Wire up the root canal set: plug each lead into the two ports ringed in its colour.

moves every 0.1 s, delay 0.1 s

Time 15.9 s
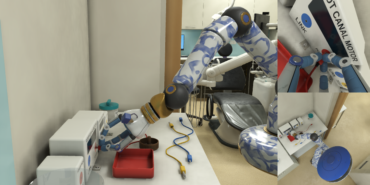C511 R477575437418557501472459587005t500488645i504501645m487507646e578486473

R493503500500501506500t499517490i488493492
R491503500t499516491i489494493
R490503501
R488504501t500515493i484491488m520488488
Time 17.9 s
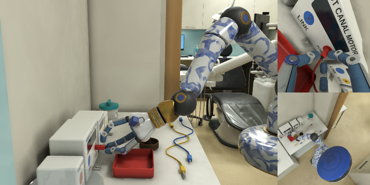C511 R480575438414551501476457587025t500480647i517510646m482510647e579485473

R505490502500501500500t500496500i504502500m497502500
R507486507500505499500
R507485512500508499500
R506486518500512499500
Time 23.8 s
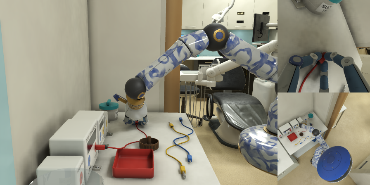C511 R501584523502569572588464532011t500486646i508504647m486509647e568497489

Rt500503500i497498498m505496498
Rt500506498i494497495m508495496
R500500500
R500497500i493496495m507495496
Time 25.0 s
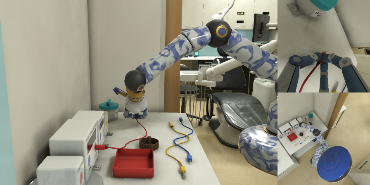C511 R501577523502569572588464532006t500486646i504502645m488508646e570494490

Ri499500500m507493496
R500499499500499500500
R500496495500498500500
R499491488500496500500
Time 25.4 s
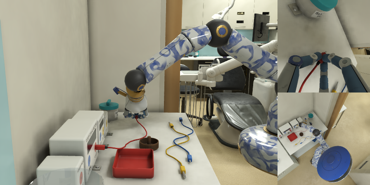C511 R500577523501569572587464533006t500486646i504502645m488508646e570494490

R498485479501493500500
R498479470501490500500
R498476461502487500500
R497476457502485500500
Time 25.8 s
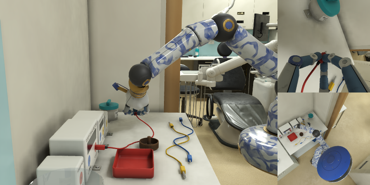C511 R499569512492568573583463543006t500486646i504502645m488508646e573490486

R496479454502485500500
R496481453502485501500
R496483452502484501500t500506497m507492495
R496485450502483501500
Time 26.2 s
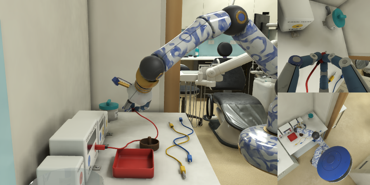C511 R497560492474565571570462560006t500486646i504502645m488508646e579484479

R496489450502483501500
R496491449501483501500
R496493450501483501500
R496495450502482501500
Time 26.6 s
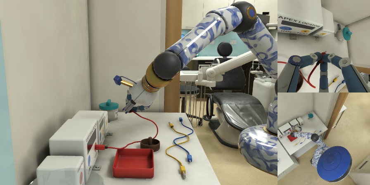C511 R494556469456563564554461575006t500486646i504502645m488507646e582482472

R496497450502482501500
R496500450501483502500
R495503450501483502500
R495505450501482502500
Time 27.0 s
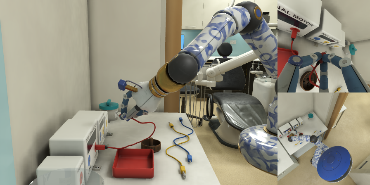C511 R492555447439561551533460586006t500486646i504502645m488507646e584482466

R496507451501482502500t500508496i499499499m509491494
R496509450500482502500t499509496i498499499m510490493
R496513451500483502500
R495515452501483502500
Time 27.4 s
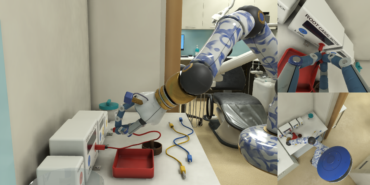C511 R489558424426558534510459591005t500487646i504502645m488507646e583486460

R495517454501483502500m510490493
R495520456500484502500t499509495
R495522460500485502500
R494523464500487502500
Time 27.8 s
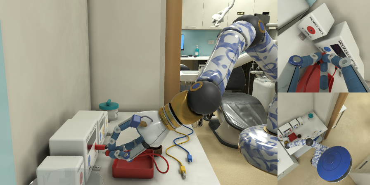C511 R486566403419556517489458590005t500487646i504502645m488507646e581493453

R492519473499490502500
R491515482499493501500
R491509492500496500500
R493504498t499507496i499499499m509491494
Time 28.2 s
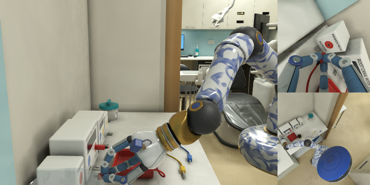C511 R483574392417555506478458588005t500487645i504502645m488507646e578501448

Rt500505497i501500500m507493495
R499500501499500501500t500506497m507492495
R500499501
Ri499500500
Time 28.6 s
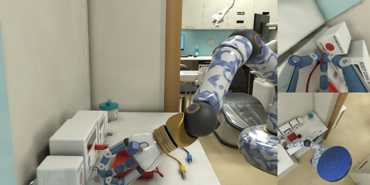C511 R482575392416554505478458588006t500486645i504502645m488507646e577503447

hold
hold
R496500501500500499500
R491500502
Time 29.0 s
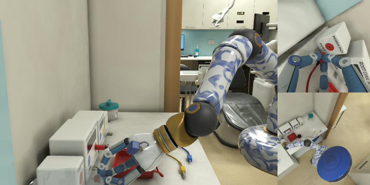C511 R481575392416554505478458588006t500486646i504502645m488507646e577503447

R488500502500499499500
R488500501
R489500501
R492500501
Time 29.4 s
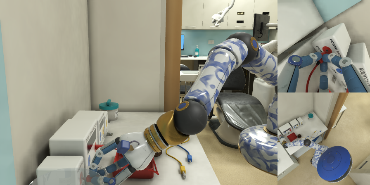C511 R476575393417556504477458588006t500486646i504502645m488507646e575505448

R496500501
R497500501t500508497m508492495
Rt500509496i499499499m509492494
Ri498499499m510491494
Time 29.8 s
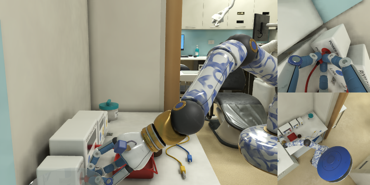C511 R476575393417556504477459588005t500486646i504502645m488507646e574507448

R497500501t499511495i496498498m512490492
R496501501500500502500t499516491i489494493m519486487
R495502501500500505500t499517490m520486485
R494502501500501506500m520485486
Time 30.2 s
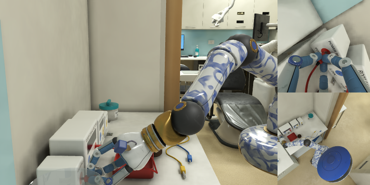C511 R475575393416554504477458588004t500487645i503501644m488507645e574507448

R492503501500501506500t499517491
R491504502
R489504502t500514493i485491488m520489488
R489503502
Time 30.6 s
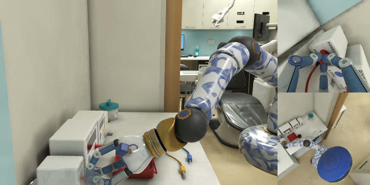C511 R474575393413549504481457588004t500487645i502501644m488506645e575508446

R488504502
Rt500515492i487492490
R493505502501500500500t500511495i491495494m515491492
R496504502t500504498i497498498m505497497
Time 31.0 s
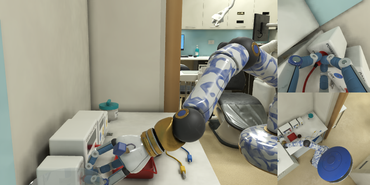C511 R473574393413548505481457588002t500487645i500500641m489507645e575509446

R499502502t500499500i501500500m499500500
R500501502t500499500i501501500m499500500
R501500502t500498500i502501500m499501500
R504499501t500498500i503502501m498501500
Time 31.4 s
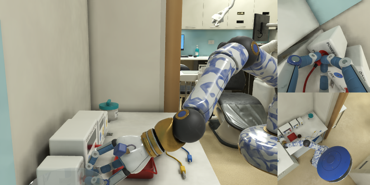C511 R473575393413548505481456588005t500485646i500500641m487508645e575508446

R507499501t500496500i504503501m496502500
R509501500m497501500
R509503500i503502501m499500500
R506502500i509505503m499500501
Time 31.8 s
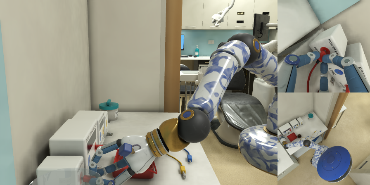C511 R477575393413548505481456588013t500481646i504503642m484510645e576506446

Rt500500501i511506504m499500501
Rt500499501i510505503
Ri507503502m499500500
Rt500498500i505502501m498501500
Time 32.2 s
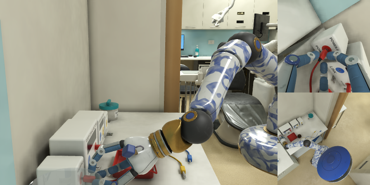C511 R478575393413548505481456588022t500480646i515508646m483510646e576505446

R497500500499499498500i503502501
R495500500499499497500
R494500500500499496500
R494500500500499496500
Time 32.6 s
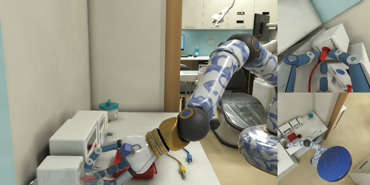C511 R476576393414551504479457588027t500478646i518510647m482511646e576506447

hold
hold
R500500500
Rt500504500i496497500m504498500
hold
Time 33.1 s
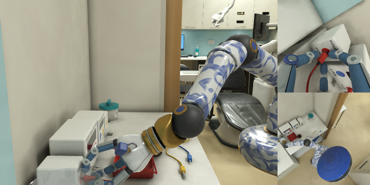C511 R475576393415553503477458588027t500478646i518511647m481511646e574507448

Rt500504500i495497500m504498500
Rt500504500i495498500m504497500
Rt500504500i495498500m504497500
Rt500504500i495497500m504497500
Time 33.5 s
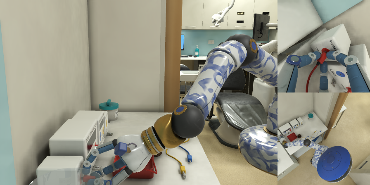C511 R475576393415553503477458588017t500483646i513508647m486509646e574507448

Rt500499500i495497500m500500499
Rt500499500i495497500
R500500500i495497500
Rt500505498i495497497m506496498
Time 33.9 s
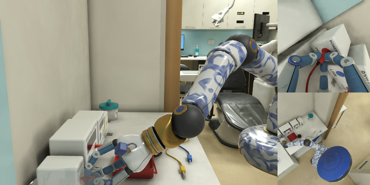C511 R475576393415553503477458588012t500484647i508505647m486508647e574507448

Rt500510496i490494493m511493495
R500500500500500499500t500506498i494496495m508495497
Rt500506497i493496495m507495496
Rt500507497i493496495m509494495
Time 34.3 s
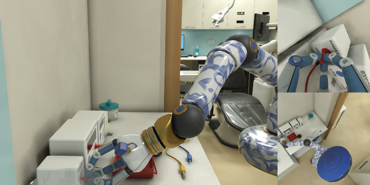C511 R475576393416554503477458588007t500486646i505503646m488507646e574506448

Rt500508496i493496495m510494494
Ri492495495m511493494
Rt500509496i491495495m512492493
R499500500500500498500t500510495i490495494m513491492
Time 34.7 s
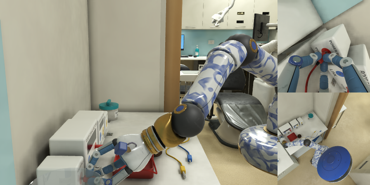C511 R475576393416554503477458588007t500486646i505503645m488508646e574506448

R498500501500501495500t500511495i490494494m514491492
R498500501500501494500t500511494i489494493m515490490
R497501501t500512494i488493493m516490490
R496502501t500513493i487493492m517489489
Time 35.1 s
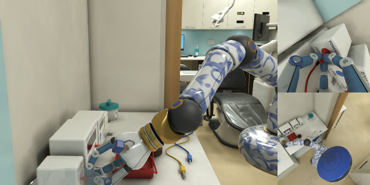C511 R475575393419558504475459588006t500486646i505503645m489507646e574507449

R495502501t500514492i487493491m518488488
R494503501t500515492i486492491m519488487
R494503501i486492491m520487486
R493504502t500516491i485491490m521487485
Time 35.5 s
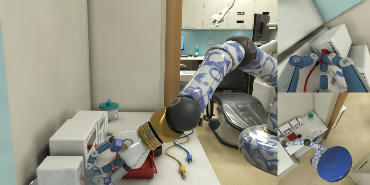C511 R475575393419559504475460588005t500487646i504503644m488507646e573508449

R492504502t500517490m522487484
R491504502t500518490i484491489m523486483
R490505502t500518489i484490488m524486482
R490505502t500519489i480488483m524486483
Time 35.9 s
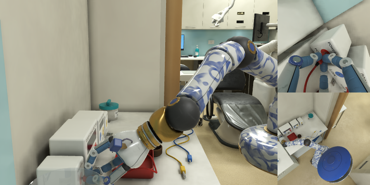C511 R474575393419559504475460588004t500487646i503502644m489507645e573508449

R489506502
R488506502
R489507502
R488507502
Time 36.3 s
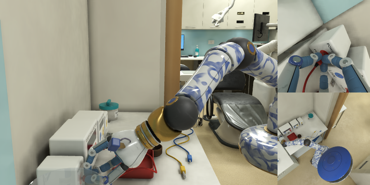C511 R473574393419559504475460588003t500487645i502502642m489507645e573509449

R490507502
R490507502
hold
R492507502t500510495i490494494m513492493
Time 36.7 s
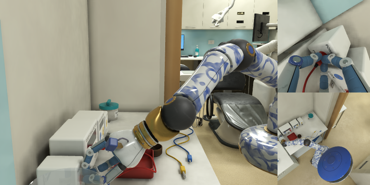C511 R472574393419559504475460588003t500487645i502501642m489507645e572510449

R496507502t500500501i500500501m501500500
R498507502t500499500i501501500m499500500
R498506502t500499500i501501500m499500500
R501504501t500498499i501501500m498500500
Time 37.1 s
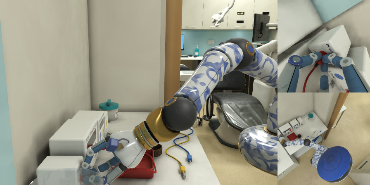C511 R472575393419558504475460588006t500485646i504502643m488509646e572509449

R507502501t500498499i502501500m497501500
R512501501t500495499i509506501m495502500
R514500500t500494501i511507502e508488498
R511499500t500495501i511506503m497501501
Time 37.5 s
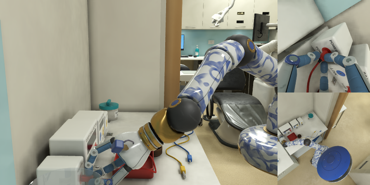C511 R476576393419559504475460588016t500481645i510506644m485510646e573507449

R506499500t500499501i506503502
Rt500501500
Rt500502500
hold
R501498501t500497500i503502500m497501500
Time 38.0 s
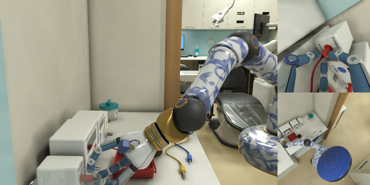C511 R478575393419559504475460588025t500479646i518510646m483511646e575504448

R504494503500501500500
R509490508500504499500
R514487516500507499500
R518487527500511499500
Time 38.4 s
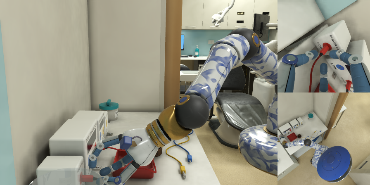C511 R480573395420559506477460589031t500476646i520512646m480511647e576502449

R521489536500514498500
R523492542500517497500
R524495545500518497500
R524496546500519498500
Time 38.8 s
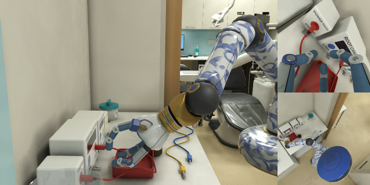C511 R489569409423561520493461592032t500476646i520512646m480512647e581492454

R524497546499519498500
R523497545499518497500
R523498545499518497500
R524499545499519497500
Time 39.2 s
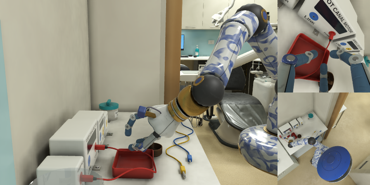C511 R500567429433564538516462591032t500476646i520512646m480512647e585484459

R524499545499519498500
R523499546499519498500
R523500546499519498500
R523500546499518498500
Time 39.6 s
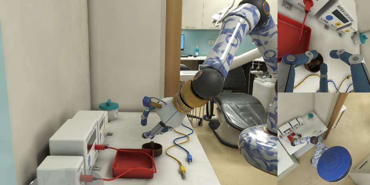C511 R511567449447566553539463584032t500476646i520512646m480512647e589478465

R523501546499518498500
R523501545498518498500
R523502545498519498500
R523503546498519498500
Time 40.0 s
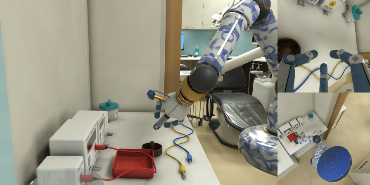C511 R522567469464569563559464573032t500476646i520512646m480512647e592473472

R522503546498518499500
R522503544499517499500
R520504539499516499500
R515504530499512499500
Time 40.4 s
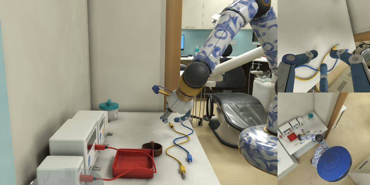C511 R533569489483571568576465555032t500476646i520512646m480512647e595470479

R511503521499508499500
R507502513499505500500
R502500505500503500500
hold
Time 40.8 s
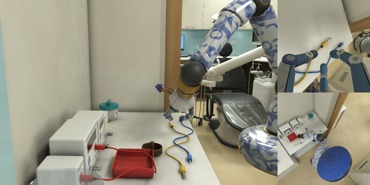C511 R538570499492572569582466545032t500476646i520512646m480512647e597469482

hold
R500500500
R500502503
R499505508
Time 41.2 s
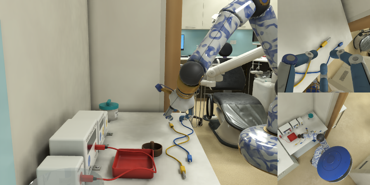C511 R538570499493572569583465544032t500476646i520512646m480512647e596469482

R498510516500499500500
R498515525
R498518528m501499500
R498518523t500506498i493496498m508496497
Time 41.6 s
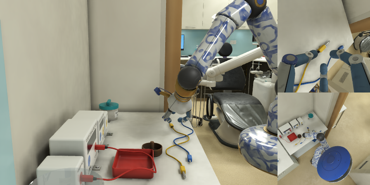C511 R538575507493572569582465545032t500476646i520512646m480512647e594470484

R499516516t500502500i499499500m501500500
R499515511t500504499i495497498m506497498
R499512506t500510496i488493494m512493494
R500508503t500499501i502501501m497501501
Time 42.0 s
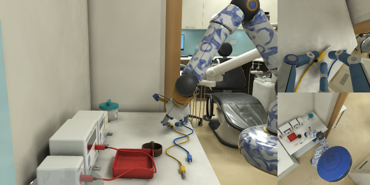C511 R537583514493572569582465545022t500480645i516510645m485509645e590473486

R500505502
Rt500493503m490504504
Rm496502502
Rt500493503m496502502
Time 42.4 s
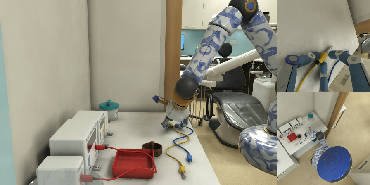C511 R537584514493572569582465545023t500482645i519511646m484510645e589474486

Rt500492503m495502502
Rt500500502i497498500m502498501
Rt500501502
Rt500502501m503497500
Rt500503501i497498500m504497500
Rt500503501i497498500
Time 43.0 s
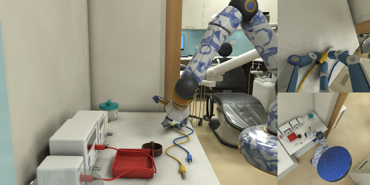C511 R537584514492572569582466545018t500485646i516510646m486509646e589474486

Rt500497501i497498500m499500500
Ri496498500
hold
Rt500497501i496498500
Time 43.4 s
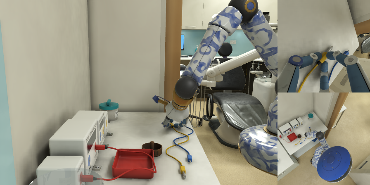C511 R537584514493572569582466545014t500486646i513508646m487510647e589474486

Ri496498500
Ri496498500
Ri496498500
Ri496497500
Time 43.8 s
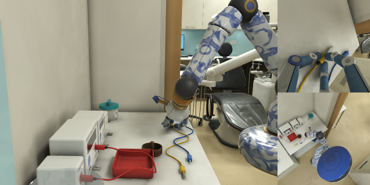C511 R537584514493572569582466545011t500486645i508505647m486510646e589474486

Rt500499500i498498498m502498499
Rt500503499i494496496m506495497
Rt500504499
R500499500i493496496
R500495500t500503499m505496497
R500491500t500504498m507495497
